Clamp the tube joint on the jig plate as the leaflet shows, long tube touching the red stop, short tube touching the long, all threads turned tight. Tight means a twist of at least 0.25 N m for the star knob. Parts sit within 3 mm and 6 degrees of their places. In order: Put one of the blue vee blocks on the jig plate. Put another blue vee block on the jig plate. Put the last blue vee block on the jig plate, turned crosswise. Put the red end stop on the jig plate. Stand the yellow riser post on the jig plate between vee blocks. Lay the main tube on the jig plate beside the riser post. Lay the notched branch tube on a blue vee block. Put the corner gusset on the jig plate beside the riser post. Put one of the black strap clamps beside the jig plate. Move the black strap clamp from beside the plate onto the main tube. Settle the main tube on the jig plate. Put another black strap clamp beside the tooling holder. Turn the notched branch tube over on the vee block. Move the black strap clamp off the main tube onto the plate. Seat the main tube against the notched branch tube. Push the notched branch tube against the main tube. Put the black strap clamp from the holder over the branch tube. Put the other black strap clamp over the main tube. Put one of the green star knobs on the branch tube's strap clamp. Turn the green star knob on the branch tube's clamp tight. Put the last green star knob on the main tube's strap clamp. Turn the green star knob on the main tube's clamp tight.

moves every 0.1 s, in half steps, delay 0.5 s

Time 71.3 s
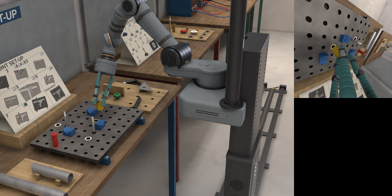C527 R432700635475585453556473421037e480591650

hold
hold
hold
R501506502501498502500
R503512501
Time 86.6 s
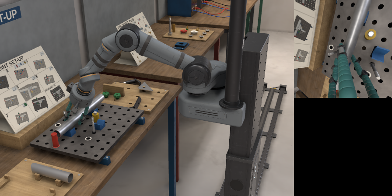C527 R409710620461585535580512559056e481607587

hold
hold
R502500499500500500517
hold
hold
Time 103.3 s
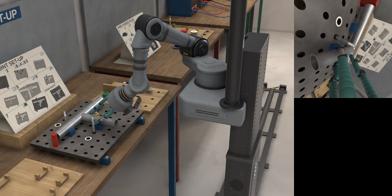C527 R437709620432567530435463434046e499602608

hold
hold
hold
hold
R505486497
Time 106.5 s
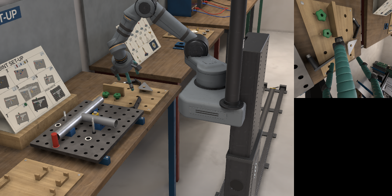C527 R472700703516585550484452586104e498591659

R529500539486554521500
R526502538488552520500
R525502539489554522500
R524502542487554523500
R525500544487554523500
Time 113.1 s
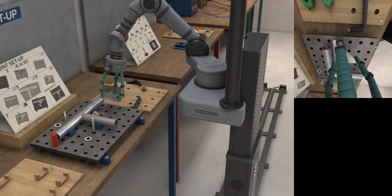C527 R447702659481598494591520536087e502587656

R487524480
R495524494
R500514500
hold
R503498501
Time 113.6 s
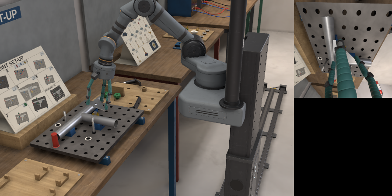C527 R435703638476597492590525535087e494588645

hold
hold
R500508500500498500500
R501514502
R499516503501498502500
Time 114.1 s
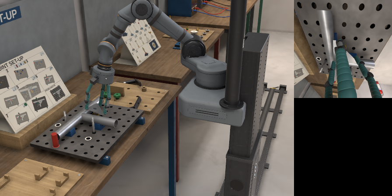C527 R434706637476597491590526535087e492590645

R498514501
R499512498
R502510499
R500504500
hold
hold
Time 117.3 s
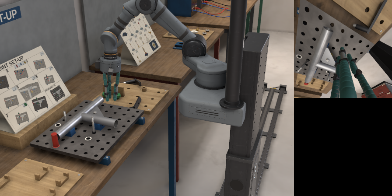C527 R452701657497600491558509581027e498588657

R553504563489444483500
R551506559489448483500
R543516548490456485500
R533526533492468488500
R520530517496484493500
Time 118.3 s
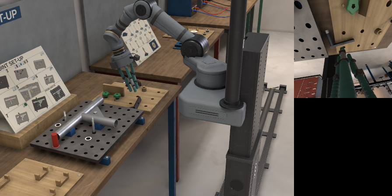C527 R477706687533594492473518594027e495600673

hold
R500514500
R502530499500498500500
R504544498
R504548498499498503500
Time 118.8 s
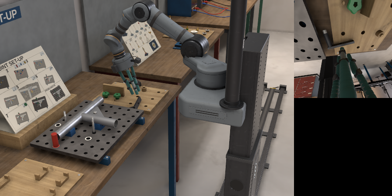C527 R478709687533594492472517594027e494601673

R504544498
R506536499
R504526500
R504518500
R500510500
hold
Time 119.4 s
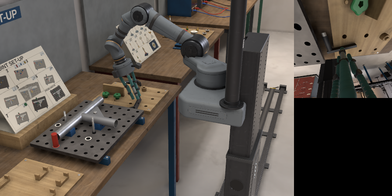C527 R478719686533594493471518594027e491607675

hold
R500500500500500500481
hold
hold
hold
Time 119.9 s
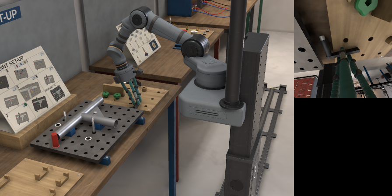C527 R479724686532594493471518594027e490610675

hold
hold
R500498500
R500486500
R500472500
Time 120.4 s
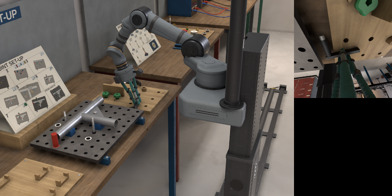C527 R479724686533594492471518594018e490610675

R500466500500500500500
R502470499
R500482500
R500492500
hold
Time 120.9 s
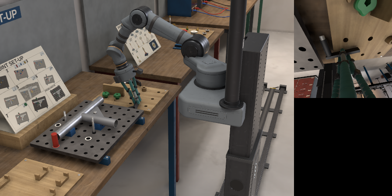C527 R479722686532594493471517594017e491607675

hold
R499482498
R498462492498504501500
R492444466492516506500
R488436437488528511500
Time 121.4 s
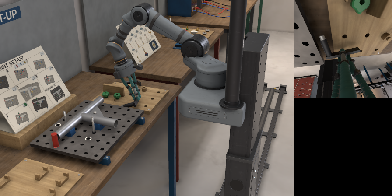C527 R479718686533594493471517594017e492605674

R485432418484536513500
R482434408479540511500
R478446401476544510500
R478460397473546509500e537478490
R477468390470548507500e531486491
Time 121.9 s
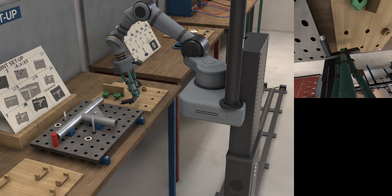C527 R477708679527595486480520596017e497597672

R479472389466548504500
R476476388463546503500
R474478389462544501500
R476480388461542498500
R476480388459542494500
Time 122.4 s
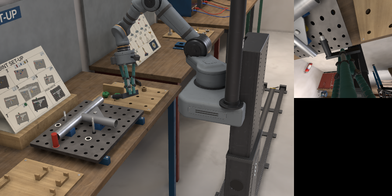C527 R472695653508591459516540590017e507587667

R477480390455540492500
R477482390454536490500
R477484390453534488500
R477484390452532486500
R477484390452528485500e460560458
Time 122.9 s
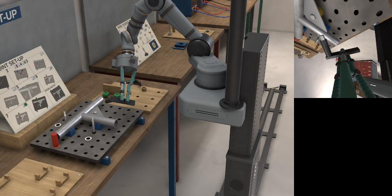C527 R466690623487572432548565559017e508587664

R477488390449524484500e455572447
R479502394449520484500
R477520399451518483500
R478534401451514483500
R482542408455510483500
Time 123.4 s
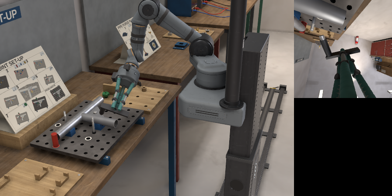C527 R460686594470541414568572511017e499598656

R488546434467506488500
R493546461478504493500
R498540483489504497500
R502530495
R502514499
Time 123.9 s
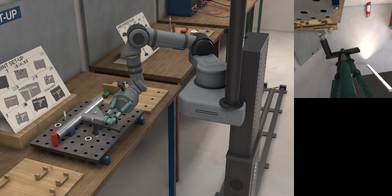C527 R455691567461506408578556471017e485627636

hold
hold
hold
hold
R503506501
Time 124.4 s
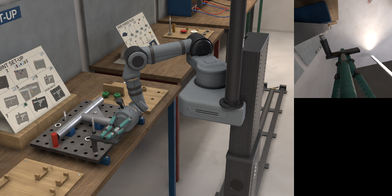C527 R454700561459499409579550464017e484642629

R503512501499500503500
R501514502
R499512503
hold
hold
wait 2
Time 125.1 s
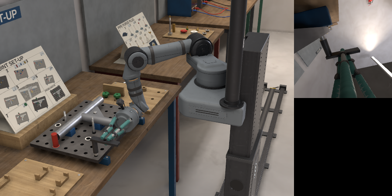C527 R454702561458500409578551464017e484643629

R499506503
R499510503
R499510503
R500510504491496500517
R500508504
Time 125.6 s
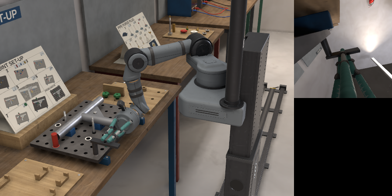C527 R454703561458501409578552464017e484644628

hold
hold
hold
R498502501497496499500
hold
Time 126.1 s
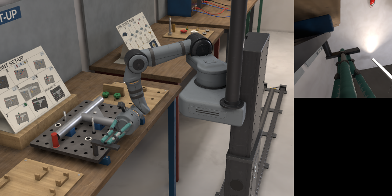C527 R454706561457501410577552464019e484646628

R498500501
hold
hold
R505502513
R511498530498494501500
R519486546497490504500
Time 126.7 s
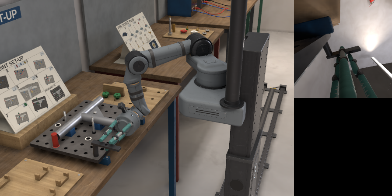C527 R454706561457499410578551463034e484647628

R521468550497480508504
R516440526499464516500
R507418496501448524514
R502416479507442530500
R502430479511440535511
R511452478516440535500
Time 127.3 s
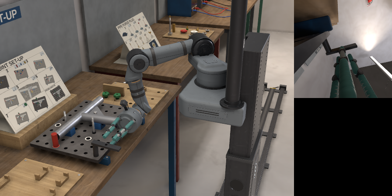C527 R459702568462498407578552467035e486645637

R511470478518448536500
R511490478523450535500
R510500479524454537500
R507506483526458536500
R503506485528462537500
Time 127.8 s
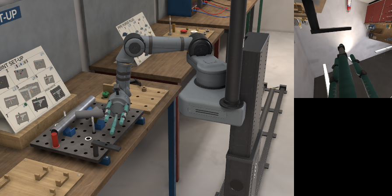C527 R462684563504502400569572504053e481628640

R499506485529464539500
R495506487529466539500
R490506489531468538500e507460453
R486504491531470538500e512460453
R486500491532470540500e517458451
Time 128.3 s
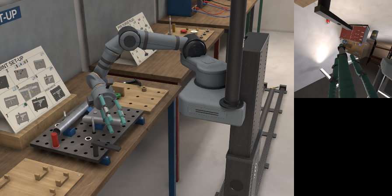C527 R464683559538531413532584544053e477618631

R485498492532470540500e522460451
R485496492534472539500e524458447
R486494494534472539500e529456447
R488492495535472541500e536462448
R489492497535472541500e539464449
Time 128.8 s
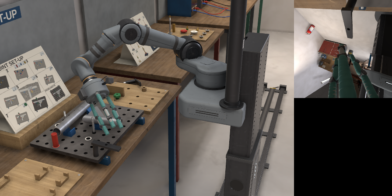C527 R461684556543567440485571569053e479607619

R491488500534470539500e541466452
R494490501534470539500
R494490501531468538500
R498488501531466538500
R499488503531464538500
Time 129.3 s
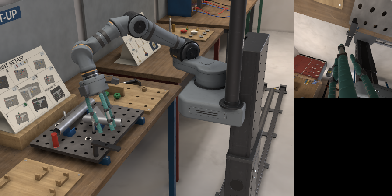C527 R457683554523594474445535576053e488596605

R501488502530462536500
R500490504528460533500
R501498506529460530500
R506518511531458525500
R510540511532456519500
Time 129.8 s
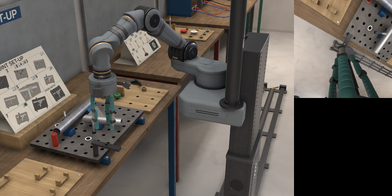C527 R456679554490599504420490559053e500590595

R510554511535454516500
R507558510533454512500
R500558509526462507500
R492554511518474504500
R488542511510486502500e499532494
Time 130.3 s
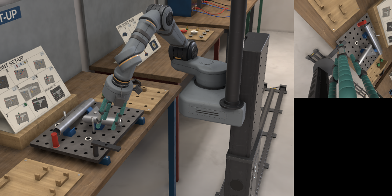C527 R457682556460590519411457517053e511589589

R488528508e496520500
R493512504e495506503
hold
hold
hold
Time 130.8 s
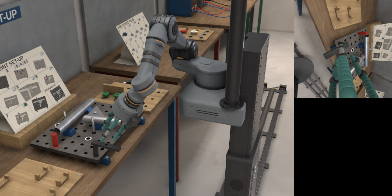C527 R456696559448582524415451481053e513598583

hold
R493514504
R486526507500498500500
R480536508
R476540510
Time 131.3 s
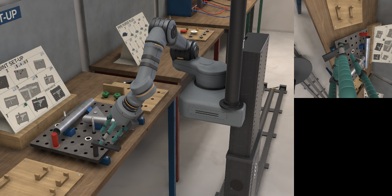C527 R455698559448582523415451481053e512599583

R478538509
R482530509
R486522507
R489514506
R495508503
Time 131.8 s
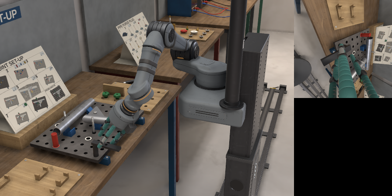C527 R451705561448582523415451480053e509603582

hold
hold
R502500499500498500472
hold
hold
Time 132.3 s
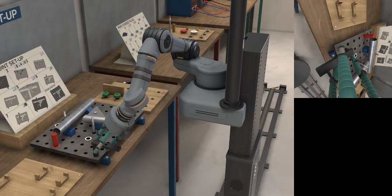C527 R447710563448582523415451480053e506607582

hold
hold
hold
hold
hold
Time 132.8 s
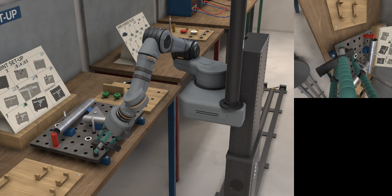C527 R448710563447582523415451480038e506607582

R499498498
R499486498
R500472500
R500466500
R502472499
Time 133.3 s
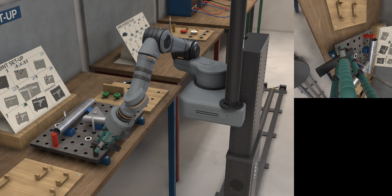C527 R448710563447582523415451480035e506607582

R502482499
hold
R500496500
hold
hold
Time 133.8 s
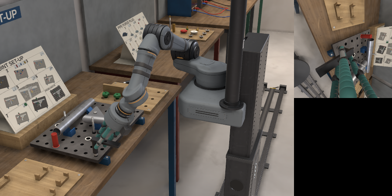C527 R448705563447582522415451480035e507603584

hold
R501482502
R498462505
R484442522498502501500
R466430542
R452430561499502498500
R447436568
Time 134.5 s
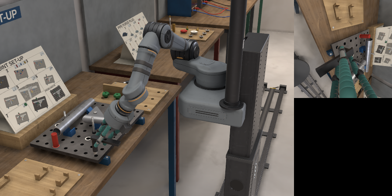C527 R447704562447582523415451480035e507602584

R439456574
R436474580500502500500
R432484582
R432488582
R433492584499502498500e469506550
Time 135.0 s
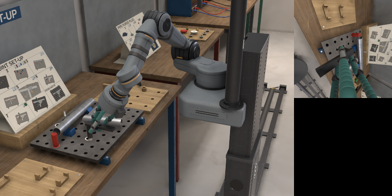C527 R439688572448583522415452481035e506591596

R435494583e467514546
R433496584e467512544
R432500582498500501500
R433510580
R437522578
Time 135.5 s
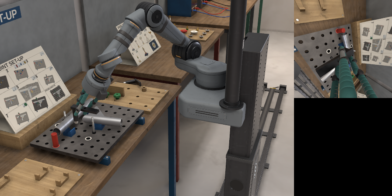C527 R421683594449583522414453482035e498590610

R444542570
R452556559498502501500
R467560540
R480554522
R492540506
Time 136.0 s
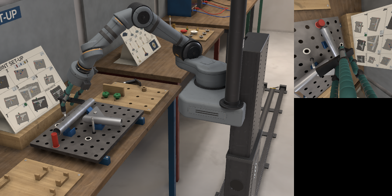C527 R403684616451585521413454483035e486594621

R500526500
R502510495
hold
hold
hold
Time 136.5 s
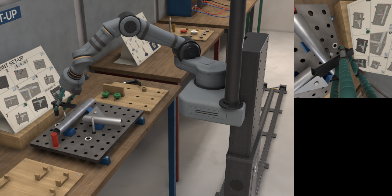C527 R393699628452585522413454484035e477605625

hold
hold
hold
hold
hold
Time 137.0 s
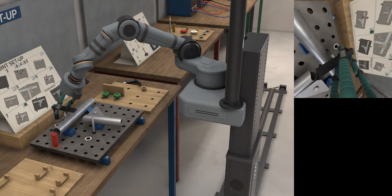C527 R393702628451585521413454484035e477607625

R501502497500498500500
R500510496
R500514496500498500500
R501512497
R502512499
R502512499
R500510500
R500508500
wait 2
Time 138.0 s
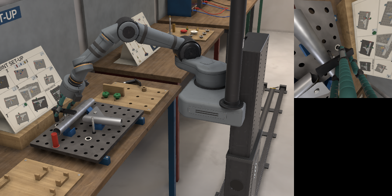C527 R393705627451585521413454483035e476609624

hold
R502502499
R502506499
R500508500
R500512500500500500518
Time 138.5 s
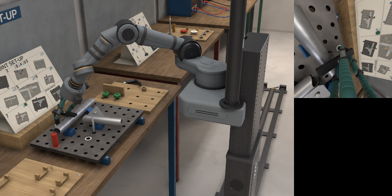C527 R393708627451585521413454483035e476611624

hold
hold
hold
hold
hold
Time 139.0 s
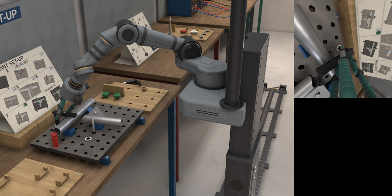C527 R393709627451585520413454483037e475611624

hold
hold
R509494495
R517480494
R531458495504502498500
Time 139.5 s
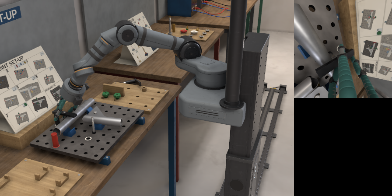C527 R392709627451585520413454483050e475612624

R543442505507504496497
R550442535515508490500
R555450568522514482482
R555458584526516480500
R557464588527516482483e510484511
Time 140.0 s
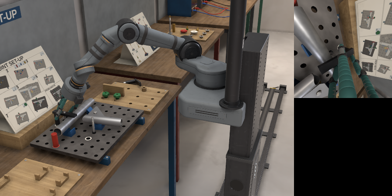C527 R396705626451585521413454483052e478607624

R559474589528516484500e511492512
R563484591528516484500
R562494594526514484500
R560502595525514487500
R562504594524514490500
